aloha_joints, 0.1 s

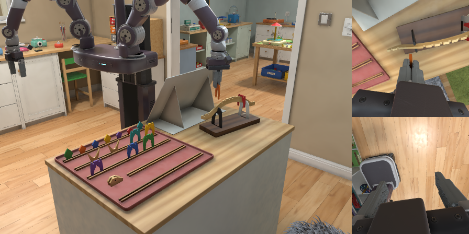R joints 43 20 33 100 0 27 -43, 322 -432 198, 0 0 -100, 0 -100 0, 94. L joints 103 30 22 87 1 41 122, -37 608 231, 1 0 -100, -72 69 -1, 6. Torso joints 787. Base. Camera 1178 1270 650, -74 -54 -39, -59 81 0
[1.805, 0.532, 0.377, 1.518, 0.018, 0.717, 2.125, 0.06, 0.750, 0.355, 0.573, 1.737, 0.001, 0.478, -0.752, 1.00, 0.787, 0.000, 0.000, 0.000]

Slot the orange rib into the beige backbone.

[1.908, 0.624, 0.336, 1.406, 0.006, 0.781, 2.198, 0.00, 0.750, 0.355, 0.573, 1.738, 0.000, 0.477, -0.750, 1.00, 0.787, 0.000, 0.000, 0.001]
